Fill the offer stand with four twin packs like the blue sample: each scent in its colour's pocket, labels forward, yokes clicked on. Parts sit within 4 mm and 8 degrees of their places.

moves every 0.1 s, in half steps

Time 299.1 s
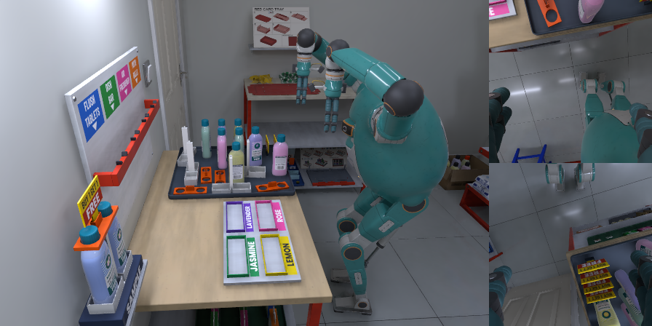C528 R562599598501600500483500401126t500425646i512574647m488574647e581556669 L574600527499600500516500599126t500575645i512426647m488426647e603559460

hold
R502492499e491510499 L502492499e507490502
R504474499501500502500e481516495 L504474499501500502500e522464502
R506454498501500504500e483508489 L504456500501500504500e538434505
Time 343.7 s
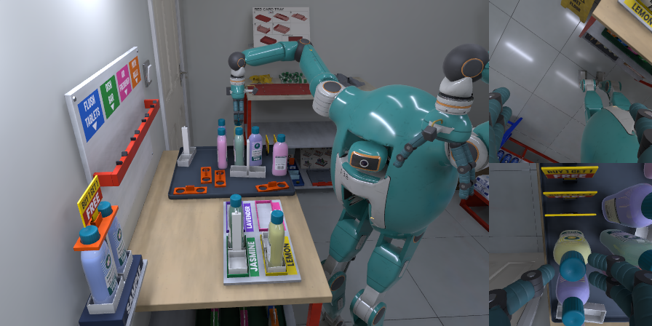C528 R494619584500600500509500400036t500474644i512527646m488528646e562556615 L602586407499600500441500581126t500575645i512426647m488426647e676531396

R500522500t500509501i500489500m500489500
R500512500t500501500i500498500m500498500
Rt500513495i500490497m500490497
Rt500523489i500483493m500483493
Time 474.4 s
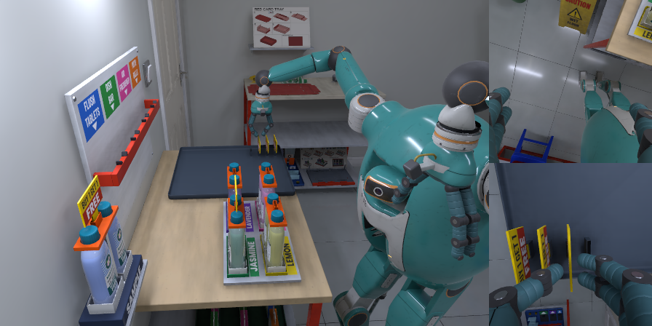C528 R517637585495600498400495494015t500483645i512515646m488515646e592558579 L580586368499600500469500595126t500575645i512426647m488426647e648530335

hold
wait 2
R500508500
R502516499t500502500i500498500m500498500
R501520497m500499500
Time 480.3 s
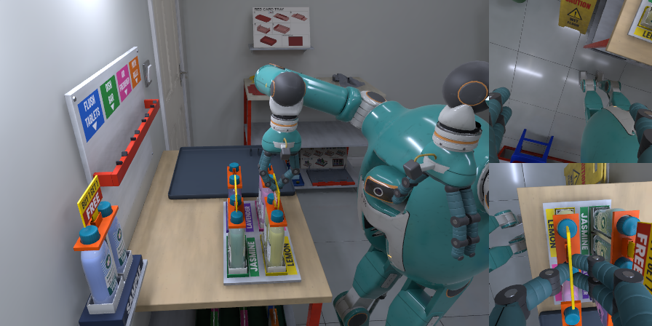C528 R522602426495600500400495495000t500492645i512508646m488508646e521558500 L580586368499600500469500595126t500575645i512426647m488426647e648530335

R500502500
hold
hold
R500502500500502500500t500504499i500497499m500497499
Rt500499500i500499500m500499500
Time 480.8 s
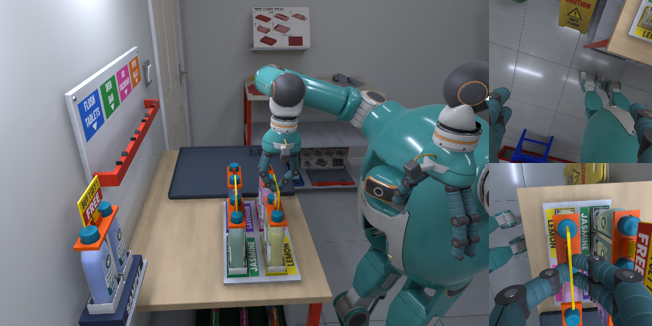C528 R522602426495600500400495495000t500492645i512508646m488508646e521558500 L581586368499600500469500595126t500575645i512426647m488426647e648530335

Rt500498500i500502500m500502500
Rt500497500i500503500m500503500
Rt500497500i500504500m500504500
Rt500497500i500504500m500504500
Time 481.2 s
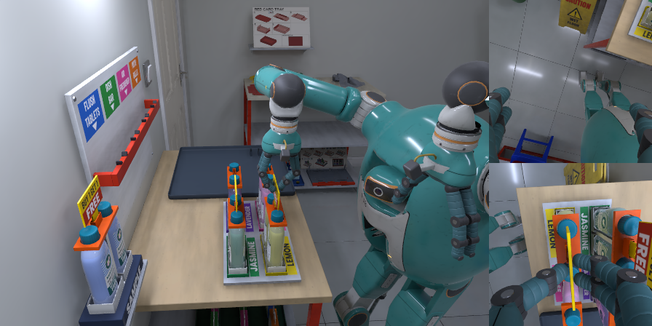C528 R522602426495600500400495495006t500488645i512511646m488511646e521558500 L580586368499600500469500595126t500575645i512426647m488426647e648530335

Rt500497500
Rt500497500i500502500
Ri500502500m500501500
hold
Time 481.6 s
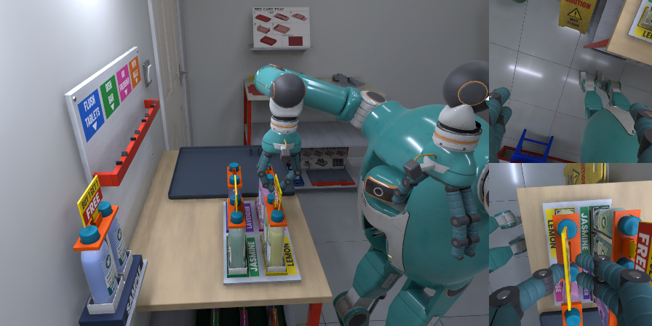C528 R522602426495600500400495495011t500485645i512513646m488513646e521558500 L581586368499600500469500595126t500575645i512426647m488426647e648530335

R500492500t500498500i500502500m500502500
R500478500
R500464506
R501458519
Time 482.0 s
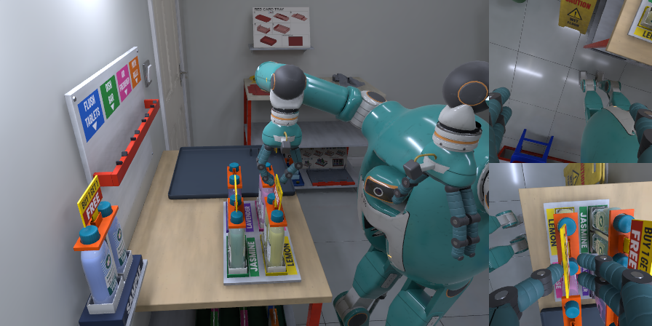C528 R522598427495600500400495495015t500484645i512515646m488515646e522556500 L580586368499600500469500595126t500575645i512426647m488426647e648530335

R501462547
R502476578e509488578
R504494606e512498605
R506508622e521508621
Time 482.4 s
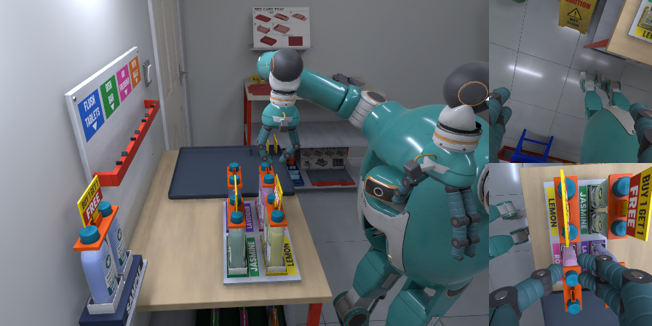C528 R522593446495600499400495495015t500483645i512515646m488515646e524554515 L580586368499600500469500595126t500575645i512426647m488426647e648531335

R506516628
R507518630
R506522628
R506524628
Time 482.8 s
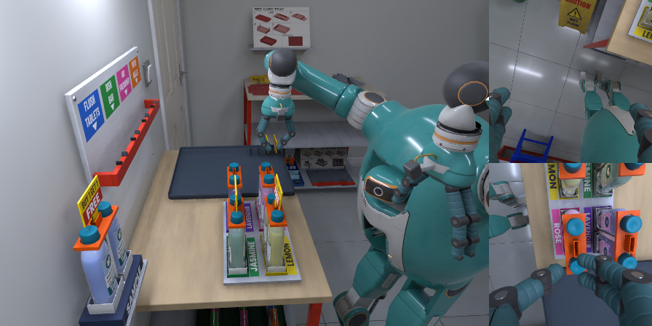C528 R523597474495600499400494495015t500483645i512515646m488515646e533558543 L580586368499600500469500595126t500575645i512426647m488426647e648530335

R506524628502498499500
R506522628
R506522628
R506522628
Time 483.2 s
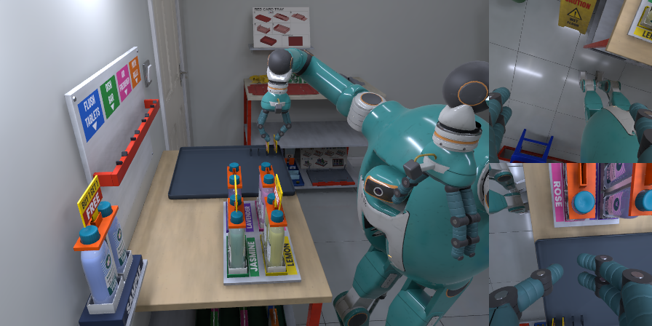C528 R524602499495600500400495495015t500483645i512515646m488515646e554559567 L580586368499600500469500595126t500575645i512426647m488426647e648530335

R505522629
R505522629500500500500
R506524628e620488529
R506524628e605494517
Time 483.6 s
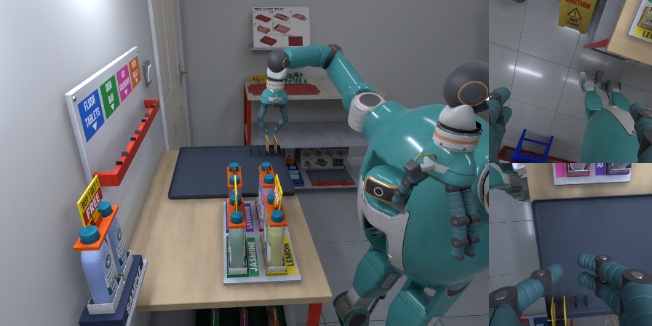C528 R525608530495600499400495495015t500483645i512515646m488515646e583556577 L581586368499600500469500595126t500575645i512426647m488426647e648530335

R505524629e589496509
R506526628
R506532626
R505538624
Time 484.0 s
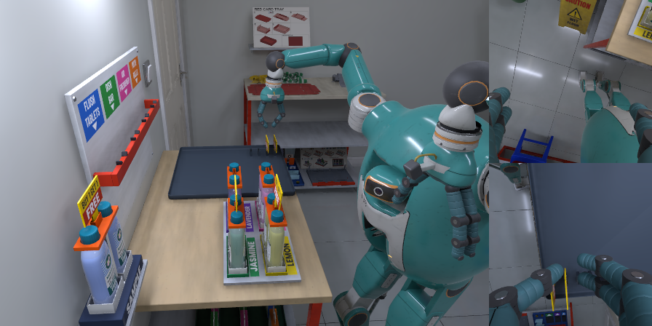C528 R525614558494600498400494495015t500483645i512515646m488515646e600555579 L581586368499600500469500595126t500575645i512426647m488426647e648530335

R506546622e528504500
R506556616e513508501
R504566599e501508502
R503576576502498499500
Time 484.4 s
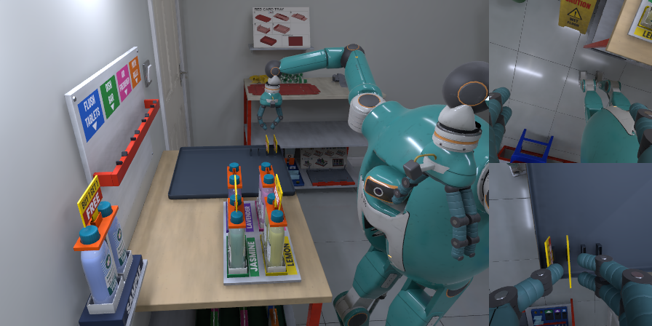C528 R526627581494600498400494495015t500483645i512515646m488515646e603556579 L581586368499600500469500595126t500575645i512426647m488426647e648531335

R502568549
R500550523
R500528506
hold
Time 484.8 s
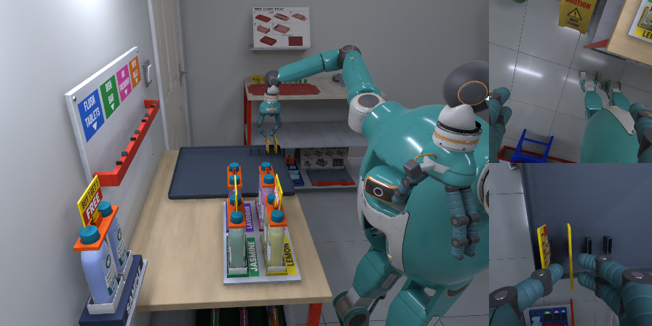C528 R526637586495600499400495494015t500483645i512515646m488515646e600557579 L580586368499600500469500595126t500575645i512426647m488426647e648531335

R501502497
R500500500
hold
R500504500
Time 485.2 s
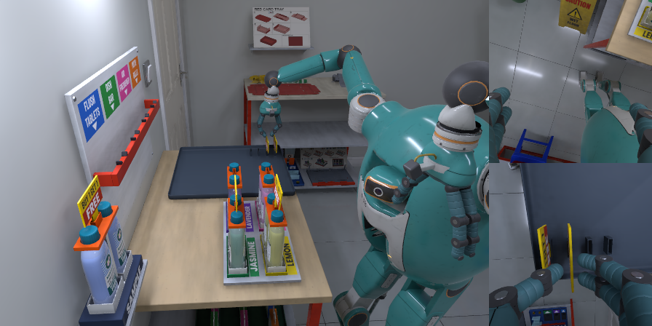C528 R526637586494600499400494494015t500483645i512515646m488515646e600557579 L580586368499600500469500595126t500575645i512426647m488426647e648531335

R498512501
R498518501t500501500
R500522500t500504498i500497499m500497499
R500522500t500504500i500496500m500496500
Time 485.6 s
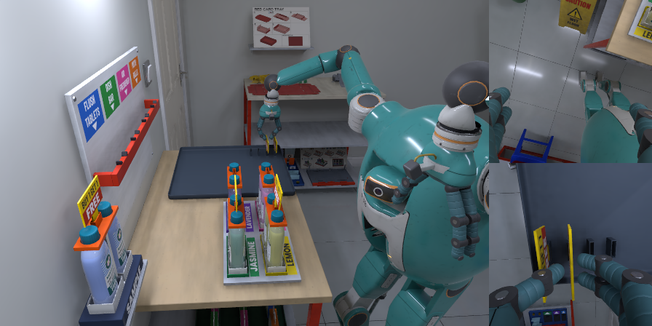C528 R526641586495600499400495494013t500485645i512515646m488515646e599557579 L580586368499600500469500595126t500575645i512426647m488426647e648531335

R500518500
R500512500t500502501i500497501m500497501
R500506500t500504501i500496501m500496501
R500502500t500504500i500496500m500496500
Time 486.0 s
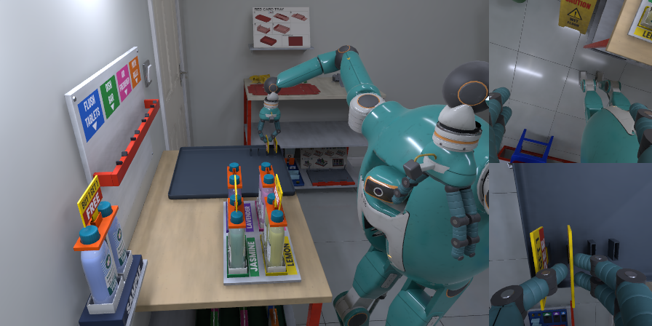C528 R526644586495600499400494494004t500489646i512510647m488510647e598557579 L580586368499600500469500595126t500575645i512426647m488426647e648531335

Rt500505500i500494500m500495500
Rt500501500i500499500m500499500
Rt500504498i500497498m500497498
Rt500507496i500494497m500494497
R500492500t500509495i500493496m500493496
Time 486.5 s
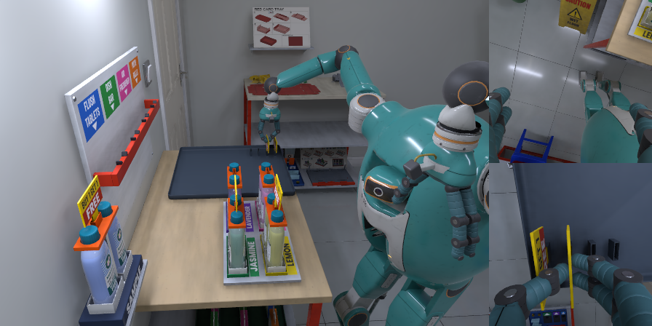C528 R526644586495600499400494494000t500491645i512508646m488508646e598557579 L580586368499600500469500595126t500575645i512426647m488426647e648531335

R500478500i500493497m500493497
R498456494
R496436484m500494498
R489428461e515500499
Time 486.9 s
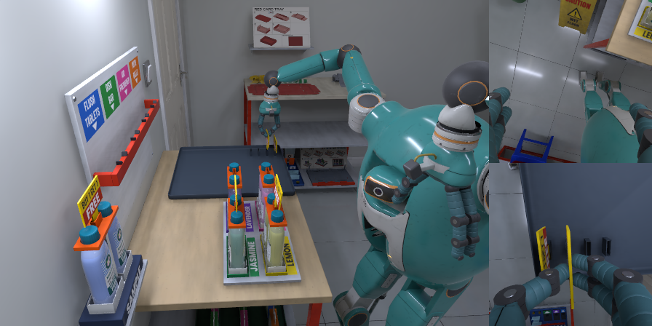C528 R526634585494600499400494494000t500492645i512507646m488508646e601556579 L580586368499600500469500595126t500575645i512426647m488426647e648531335

R480434431
R472444406500500500500
R466452389
R464456379
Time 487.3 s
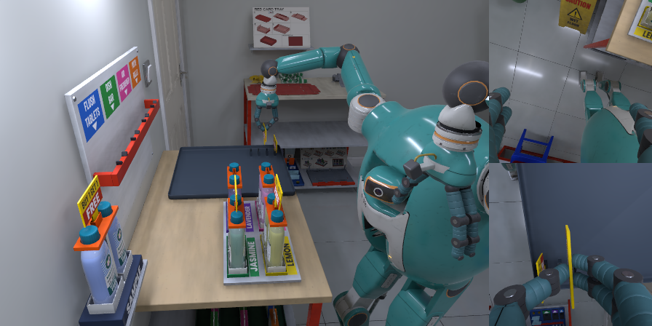C528 R521623569494600499400494494000t500492645i512507646m488508646e597556579 L581586368499600500469500595126t500575645i512426647m488426647e648531335

R463458377498500501500
R463460377
R465460376
R465460376
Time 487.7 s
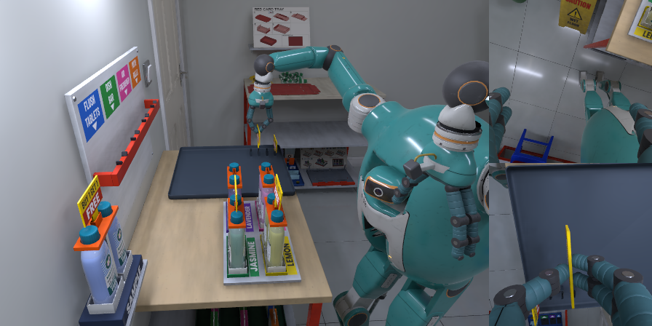C528 R514613542494600499400494494000t500492645i512507646m488508646e581557577 L581586368499600500469500595126t500575645i512426647m488426647e648531335

R464458379
R464458379499500503500
R463458377e391504445
R463458377e390498431
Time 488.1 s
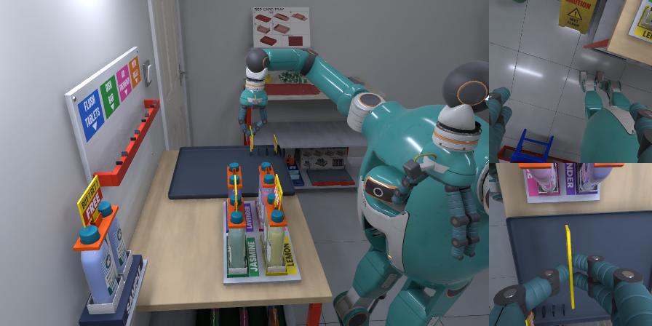C528 R507604515493600499400493494000t500492645i512507646m488508646e557560569 L580586368499600500469500595126t500575645i512426647m488426647e648531335

R463458377
R464464379
R464464379
R468474388
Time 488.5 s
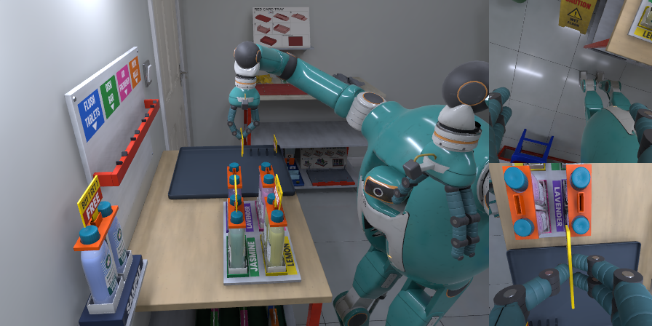C528 R500595489494600499400494494000t500492645i512507646m488508646e536559549 L580586368499600500469500595126t500575645i512426647m488426647e648531335

R473488403
R480502433
R490514463
R495514487
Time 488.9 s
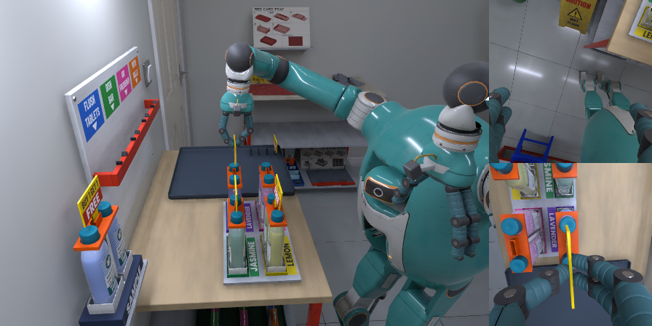C528 R495594470494600499400494494000t500492645i512507646m488508646e528559535 L580586368499600500469500595126t500575645i512426647m488426647e648531335

R499508498
hold
hold
hold
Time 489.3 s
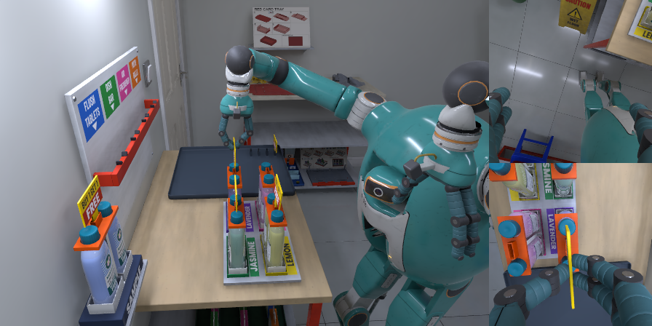C528 R494595469494600499400493494000t500492645i512507646m488508646e528559535 L581586368499600500469500595126t500575645i512426647m488426647e648531335

R498504501501502502500
R497508499e503496501
R497514499
R500516500
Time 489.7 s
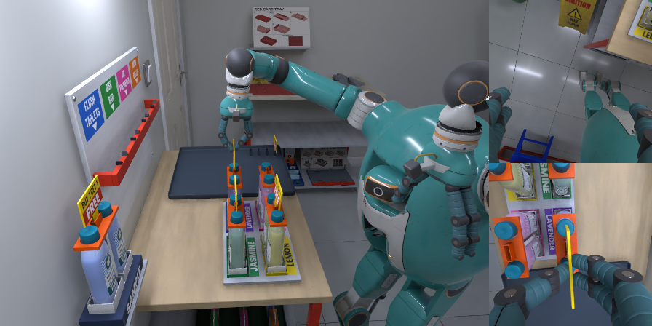C528 R494596469492600499400492495000t500492645i512507646m488508646e528559535 L581585368499600500469500595126t500575645i512426647m488426647e648530335

R501522502
R498520501
R500518500
R500516500
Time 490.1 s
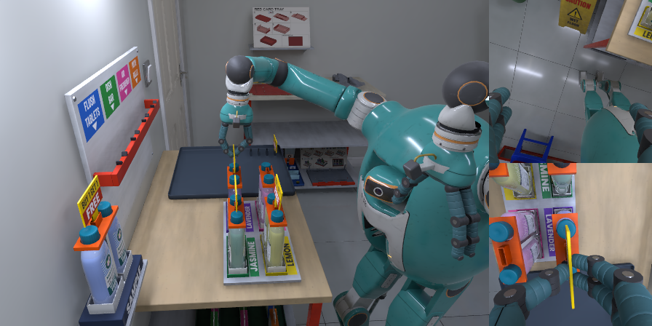C528 R494601469493600499400493495000t500492645i512507646m488508646e528561536 L580586368499600500469500595126t500575645i512426647m488426647e648530335

Rt500508497m500493497
hold
R500500500
hold
Rt500506498i500495499m500495498
Rt500502499i500498499m500498499
Rt500499500i500501500m500501500
Rt500498500i500502500m500502500
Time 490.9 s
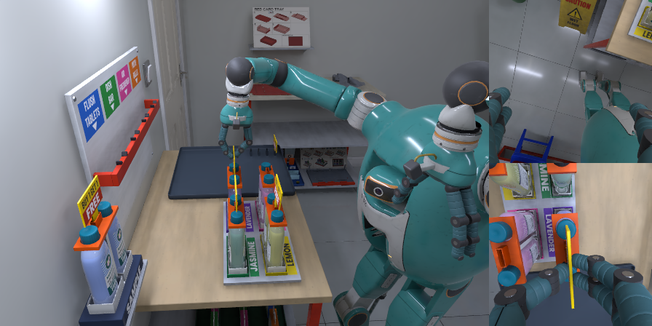C528 R494602469493600499400493495000t500491645i512508646m488508646e528561536 L581586368499600500469500595126t500575645i512426647m488426647e648530335

Rt500497500i500503500m500503500
Rt500496500i500504500m500504500
Rm500504500
Rt500497500i500503500
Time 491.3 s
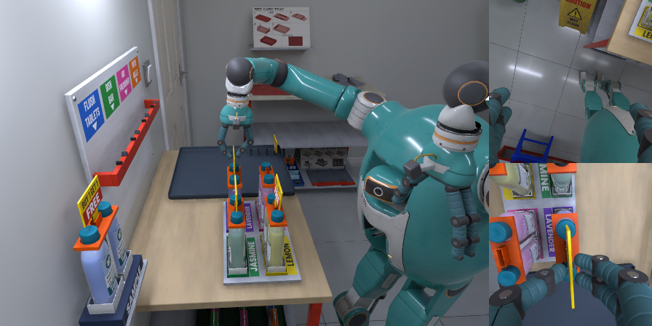C528 R494602469493600499400493495009t500486645i512513647m488513646e528561536 L580586368499600500469500595126t500575645i512426647m488426647e648530335

Rt500498500i500502500m500502500
hold
R500498500t500498500i500502500m500502500
R500486500
R500470500
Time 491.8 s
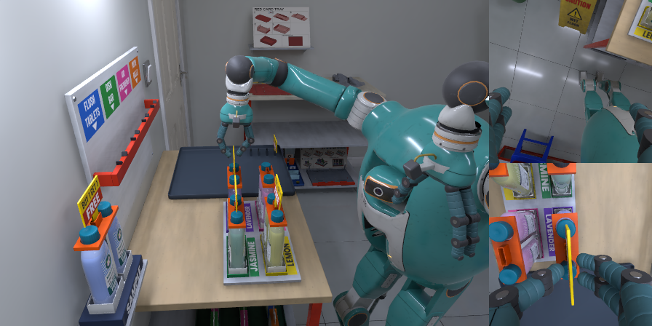C528 R494601469493600499400493495013t500484645i512515646m488515646e528561536 L580586368499600500469500595126t500575645i512426647m488426647e648530335

R501454504
R505446513
R513458534
R522478556
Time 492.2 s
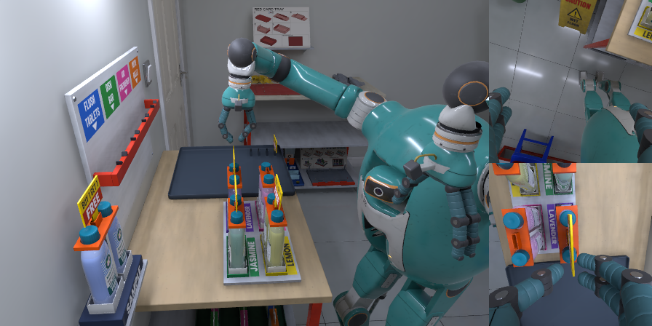C528 R496591474492600499400492495014t500484645i512515647m488515646e530557537 L580586368499600500469500595126t500575645i512426647m488426647e648530335

R530504583
R538524603
R540538611
R542546610
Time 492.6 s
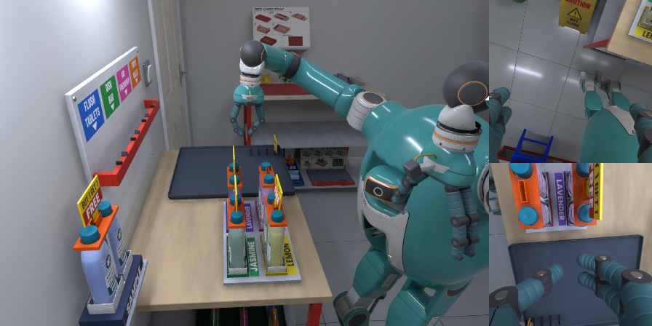C528 R504597497492600499400492495014t500484645i512515647m488515646e542559556 L580586368499600500469500595126t500575645i512426647m488426647e648530335

R542548610501500497500
R540550611
R540550611499500498500
R540548611
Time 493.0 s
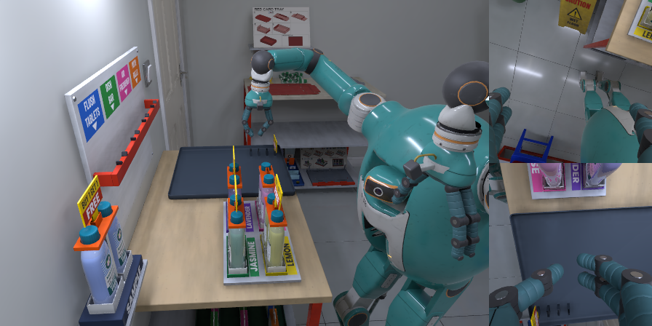C528 R512607521493600499400493495014t500484645i512515647m488515646e565559573 L580586368499600500469500595126t500575645i512426647m488426647e648531335

R540548611e612488534
R540550611
R540550609
R540550611501500497500
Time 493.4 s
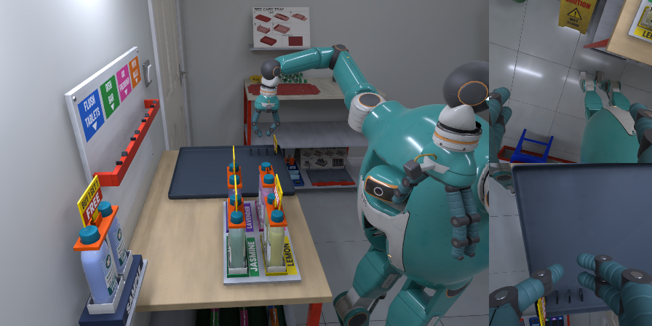C528 R521619545493600499400493495014t500484645i512515647m488515646e589556579 L581586368499600500469500595126t500575645i512426647m488426647e648530335

R540548611
R540548611e568498498
R540550611e557502497
R540548609502498499500e544502496
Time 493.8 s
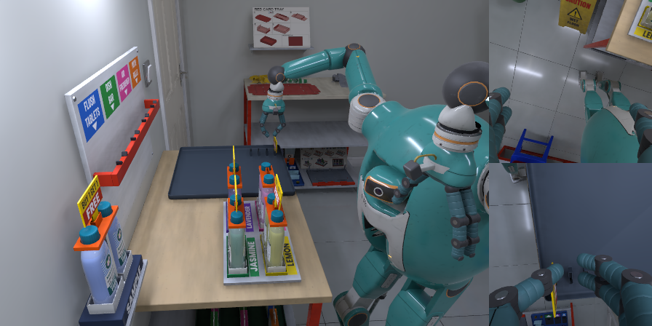C528 R528628566494600499400494495014t500484645i512515647m488515646e604555578 L581586368499600500469500595126t500575645i512426647m488426647e648531335

R536542600e531502497
R532538584
R523526560
R514516535
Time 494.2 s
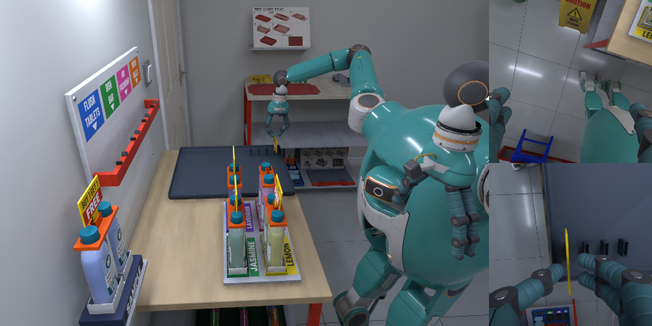C528 R535636586494600499400494494014t500484645i512515647m488515646e609556578 L581586368499600500469500595126t500575645i512426647m488426647e648531335

R506508515
hold
R500500500
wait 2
R500506500
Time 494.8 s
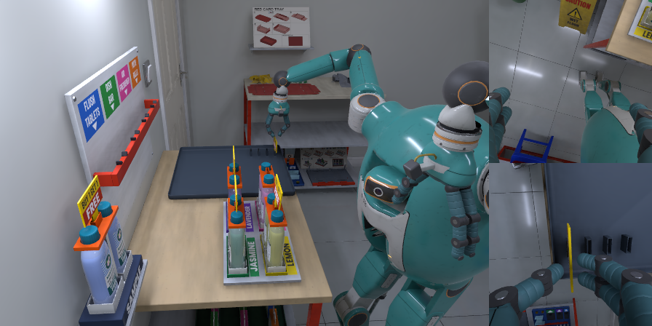C528 R535637587494600499400494494014t500484645i512515647m488515646e609556578 L581586368499600500469500595126t500575645i512426647m488426647e648531335

R498516501t500502500i500498500m500498500
R498522501499500498500t500503499i500498499
R500522500t500503500i500497500m500497500
R499520498t500504500i500496500m500496500
